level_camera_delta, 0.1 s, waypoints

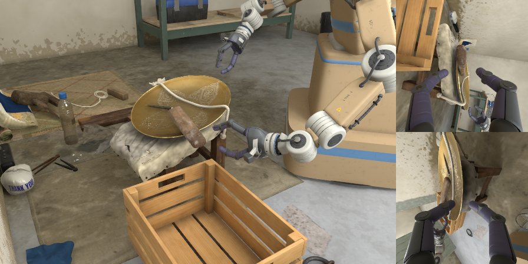R 90 416 1286, -53 68 -51, 49 73 47, 26, tips 0 -22 146, 0 21 147. L 65 491 859, -83 20 52, -25 -97 -1, 55, tips 0 36 146, 0 -35 147. Camera 807, 0 48 88, 100 0 0

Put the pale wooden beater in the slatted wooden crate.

R500503499500500499499t500500500i500500499 L500501499500500501499t500500500i500499500
